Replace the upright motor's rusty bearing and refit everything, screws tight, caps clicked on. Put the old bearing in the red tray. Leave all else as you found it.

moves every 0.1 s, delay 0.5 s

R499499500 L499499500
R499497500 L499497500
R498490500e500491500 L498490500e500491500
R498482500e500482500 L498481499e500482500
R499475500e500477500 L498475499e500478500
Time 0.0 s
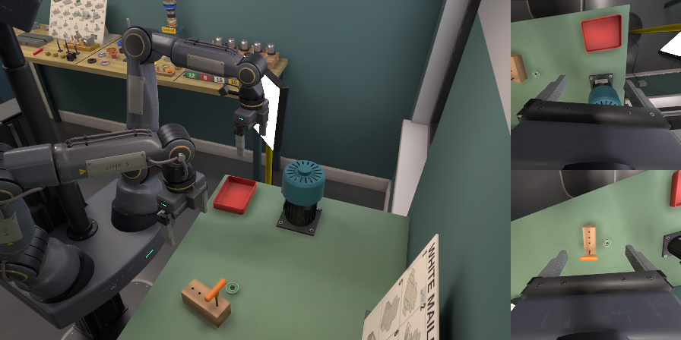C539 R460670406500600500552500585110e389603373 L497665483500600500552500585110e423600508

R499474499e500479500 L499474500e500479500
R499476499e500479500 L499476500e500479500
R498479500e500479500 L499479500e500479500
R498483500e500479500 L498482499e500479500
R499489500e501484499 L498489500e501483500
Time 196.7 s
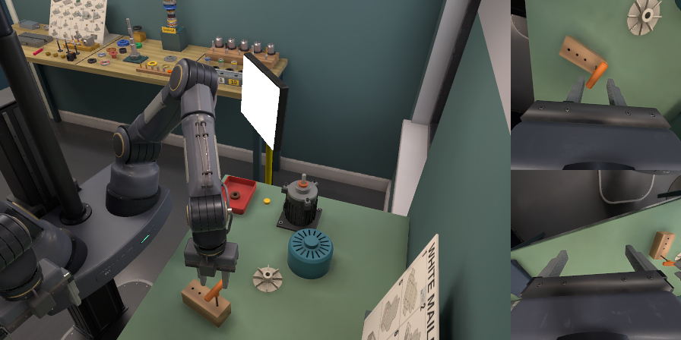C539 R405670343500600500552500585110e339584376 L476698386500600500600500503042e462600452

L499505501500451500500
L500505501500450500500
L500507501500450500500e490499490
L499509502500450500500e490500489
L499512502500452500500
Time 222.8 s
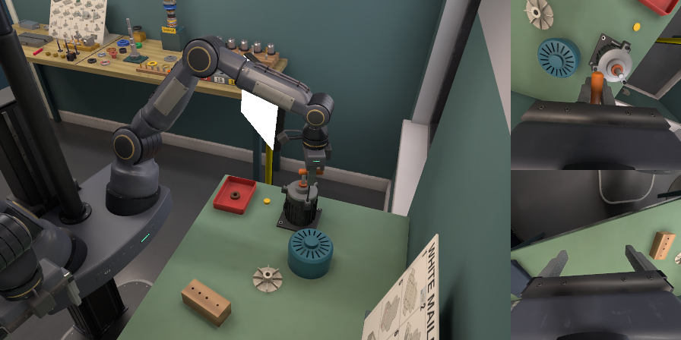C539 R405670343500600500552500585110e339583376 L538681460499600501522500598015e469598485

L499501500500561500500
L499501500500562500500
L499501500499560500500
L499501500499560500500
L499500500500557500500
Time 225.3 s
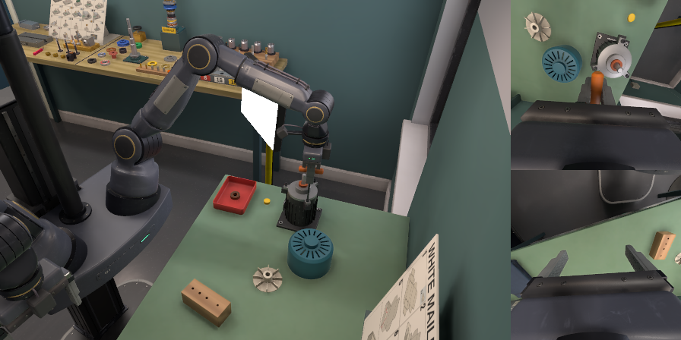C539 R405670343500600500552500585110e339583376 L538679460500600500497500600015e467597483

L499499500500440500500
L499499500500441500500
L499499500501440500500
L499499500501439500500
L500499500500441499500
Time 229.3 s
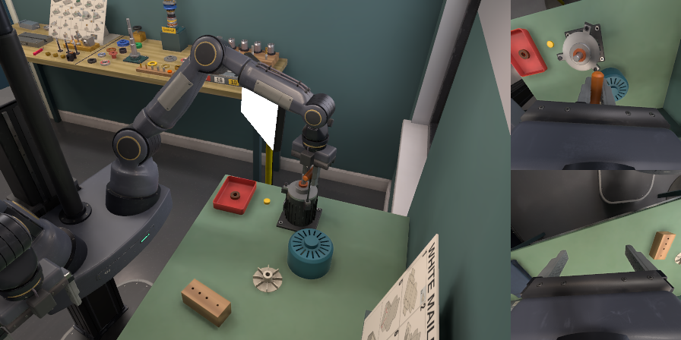C539 R405670343500600500552500585110e339583376 L538681460500600501574500433015e471602495

L499498500500440499500
L499499501500440499500
L499499501500439500500
L499500500500439500500
L499499500500441500500
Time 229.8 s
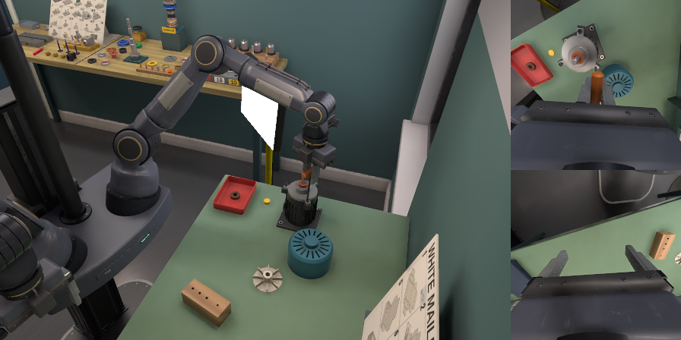C539 R405670343500600500552500585110e339583376 L538680460500600500582501443015e471601494

L498499501500441500500
L498499500500441500500
L499499500500440500500
L499499500500441500500
L499499500500440500500
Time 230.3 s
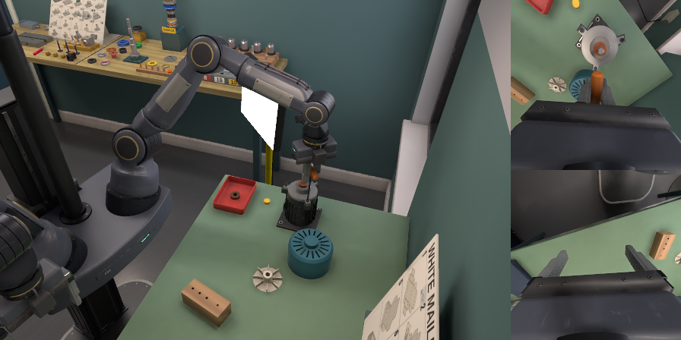C539 R405670343500600500552500585110e339583376 L538680460500600500587500549015e469599489

L499499500500440500500
L499499500500439500500
L499499500500440500500
L499499501500440499500
L499499501500440499500
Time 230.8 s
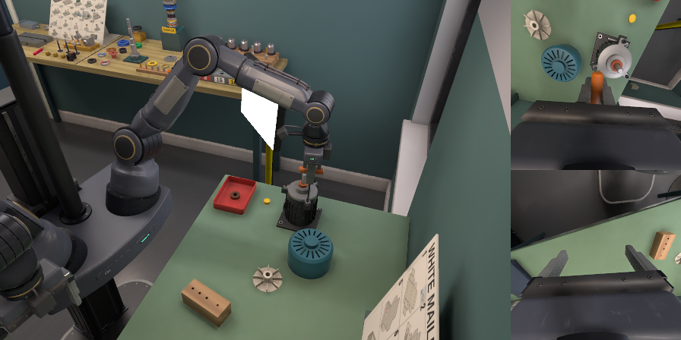C539 R405670343500600500552500585110e339583376 L538680460500600500506500600015e468597484

L498500500500441500500
L499500500500439500500
L499499500500441500500
L499498500500441500500
L499499500500439500500e499501488
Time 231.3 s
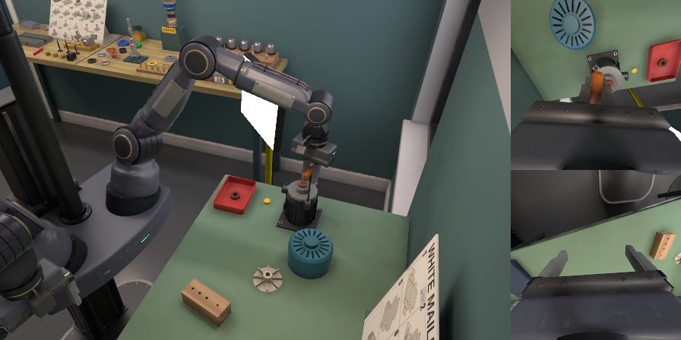C539 R405670343500600500552500585110e339583376 L538679460500600500408500540015e466596477

L500500500500445500500
L499503501500464500500
L499506500500487500500
L499505501
hold
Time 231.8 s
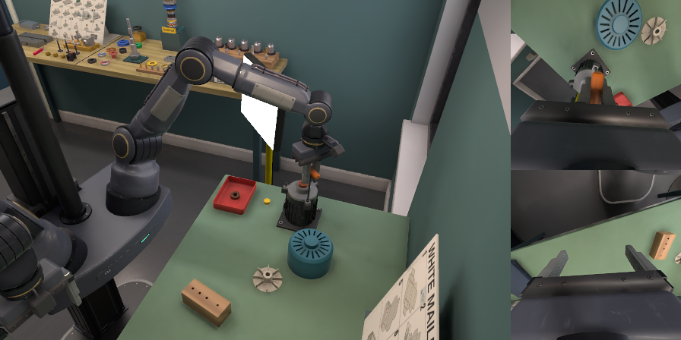C539 R405670343500600500552500585110e339583376 L538679460500600500424500435015e465596470

hold
L499501501500521500500
L499501501500542500500
L499501501500551500500
L499501501500552500500
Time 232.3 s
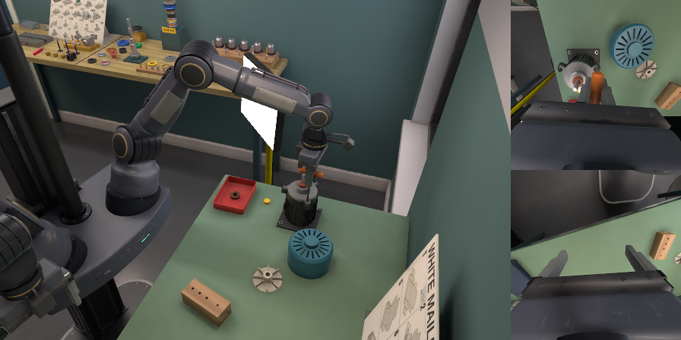C539 R405670343500600500552500585110e339583376 L538681460500600500458500409015e465596468

L499501501500552500500
L500501501499552500500
L500501501499551500500
L499501501500552499500
L499501500500552499500
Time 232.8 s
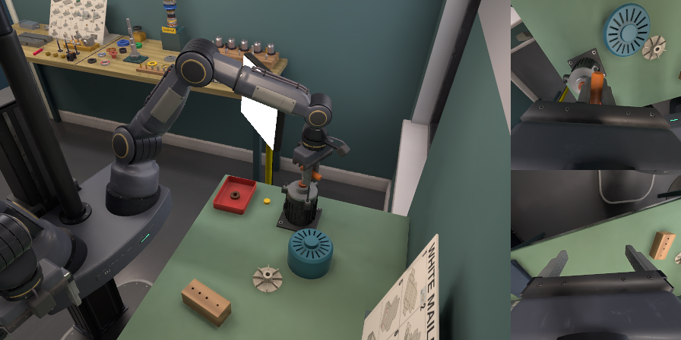C539 R405670343500600500552500585110e339583376 L538681460500600500420500440015e465596471

L500501500499553500500
L500501500499553500500
L500501500499552500500
L500501500499552499500
L500501500499552499500
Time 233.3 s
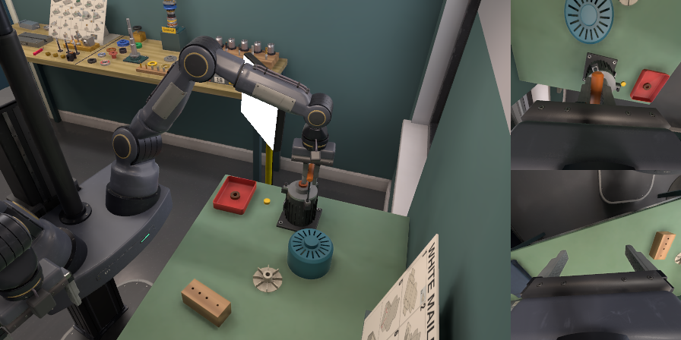C539 R405670343500600500552500585110e339583376 L538681460500600501407500538015e467596478

L500501500499552499500
L500501500499553500500
L500501500500553500500
L499501500500552499500
L499501500499552499500
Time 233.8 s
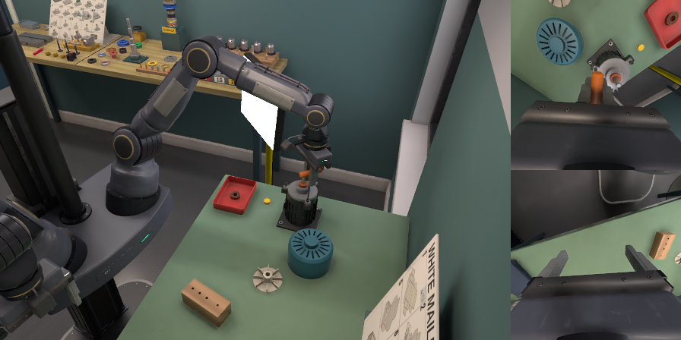C539 R405670343500600500552500585110e339583376 L538681460500600500478500597015e468598484

L499501500499552500500
L500501500499553500500
L499501500500551500500
L499501500500545500500
L499501500500540500500
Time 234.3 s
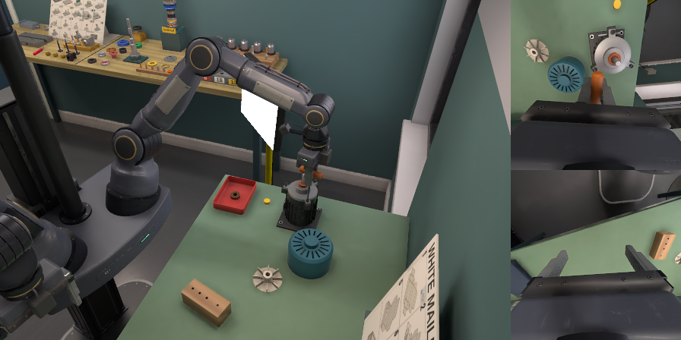C539 R405670343500600500552500585110e339583376 L538681460500600501567499575015e469599488

L499501500499536500500
L499501500499536500500
L499501500500536500500
L499501500500534500500
L499500500500527500500
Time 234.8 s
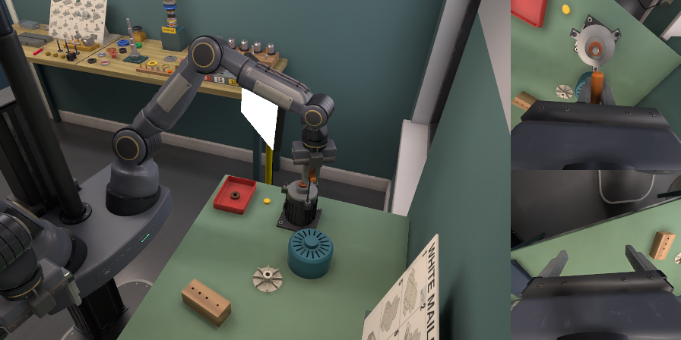C539 R405670343500600500552500585110e339583376 L538681460500600501600500496015e470601492

L499500500500519500500
L499500500500515500500
L499500500500514500500
L499500500500514500500
L499500500500514500500
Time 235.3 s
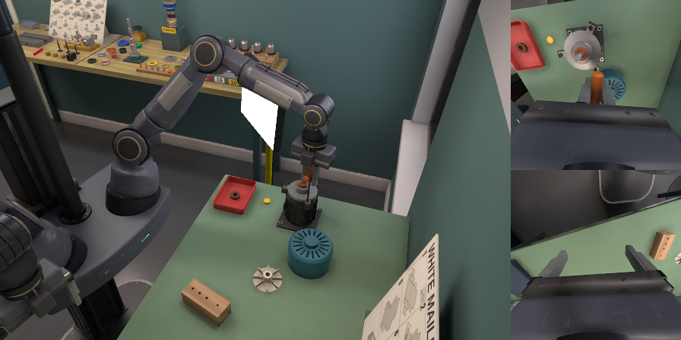C539 R405670343500600500552500585110e339583376 L538681460500600500580500440015e471602494

L499500500500514500500
L499499500500496500500
hold
hold
hold
